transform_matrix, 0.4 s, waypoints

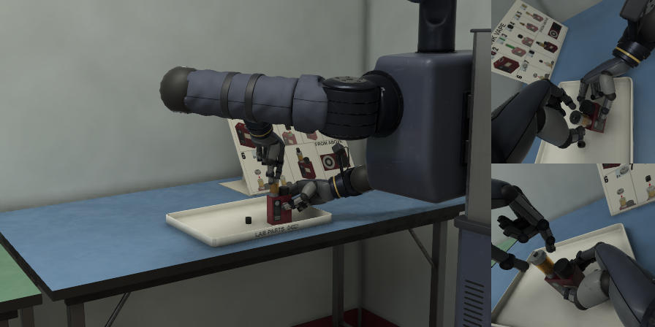R 519 -7 51, 20 88 -43, 97 -23 0, 23, tips 16 27 124, 24 65 126, 6 66 125, -10 43 56, -22 42 51. L 522 16 127, 0 0 -100, -52 86 0, 20, tips 15 -23 124, 15 -71 126, 6 -44 74, -10 -41 66, -22 -40 59. Base. Camera -810 1141 532, 77 -60 -21, -62 -79 -2
right matrix: 0.099 0.974 0.202 0.519 0.414 -0.225 0.882 -0.007 0.905 -0.004 -0.426 0.051; gripper: 0.023; thumb: 0.016 0.027 0.124; index: 0.024 0.065 0.126; middle: 0.006 0.066 0.125; ring: -0.010 0.043 0.056; little: -0.022 0.042 0.051
left matrix: -0.856 -0.517 -0.001 0.522 -0.517 0.856 0.004 0.016 -0.002 0.004 -1.000 0.127; gripper: 0.020; thumb: 0.015 -0.023 0.124; index: 0.015 -0.071 0.126; middle: 0.006 -0.044 0.074; ring: -0.010 -0.041 0.066; little: -0.022 -0.040 0.059
base: 0.000 0.000 0.000

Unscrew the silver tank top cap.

right matrix: 0.100 0.974 0.202 0.519 0.414 -0.225 0.882 -0.007 0.905 -0.004 -0.426 0.051; gripper: 0.008; thumb: 0.021 0.059 0.111; index: 0.021 0.047 0.120; middle: 0.006 0.053 0.120; ring: -0.010 0.042 0.056; little: -0.021 0.041 0.051
left matrix: -0.998 0.060 0.003 0.523 0.060 0.998 0.001 0.015 -0.003 0.001 -1.000 0.127; index: 0.015 -0.070 0.126; ring: -0.010 -0.041 0.065; little: -0.021 -0.039 0.059
